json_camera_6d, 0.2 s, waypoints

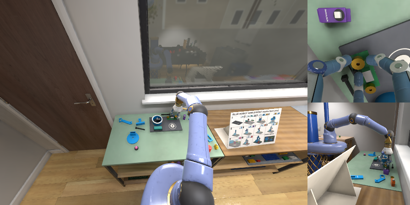R 221 130 1010, 0 75 67, -74 45 -50, 31, tips 0 -23 147, 20 12 146, -20 12 146. Base. Camera 1623, 0 -75 -66
{"arm": {"position": [0.221, 0.130, 1.010], "rotation": [0.674, 0.492, -0.551, -0.739, 0.448, -0.503], "gripper": 0.031, "thumb": [0.000, -0.023, 0.147], "index": [0.020, 0.012, 0.146], "middle": [-0.020, 0.012, 0.146]}, "base": [0.000, 0.000, 0.000]}

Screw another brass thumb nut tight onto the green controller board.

{"arm": {"position": [0.221, 0.130, 1.010], "rotation": [0.930, 0.246, -0.274, -0.369, 0.618, -0.694], "gripper": 0.031, "thumb": [0.000, -0.023, 0.147], "index": [0.020, 0.012, 0.146], "middle": [-0.021, 0.012, 0.146]}, "base": [0.000, 0.000, 0.000]}
